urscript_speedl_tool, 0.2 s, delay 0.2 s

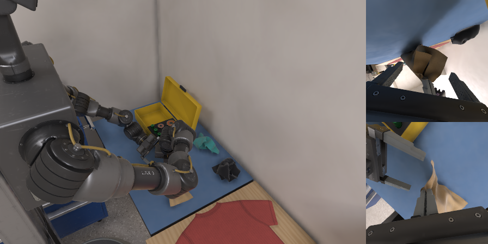R -45 946 820, -5 97 24, 100 6 -4, 2. L -76 980 874, 73 28 -62, 65 -55 52, 108. Base. Camera 1072, 2 65 76, 100 -3 0

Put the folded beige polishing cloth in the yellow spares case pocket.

speedl(in_tool([0.000, 0.000, 0.000, 0.00, 0.00, 0.00]), a=5) # right
rq_move(255) # right
speedl(in_tool([-0.004, -0.001, 0.004, -0.02, -0.02, -0.07]), a=5) # left
rq_move(4) # left
set_base([0.000, 0.000, 0.00])
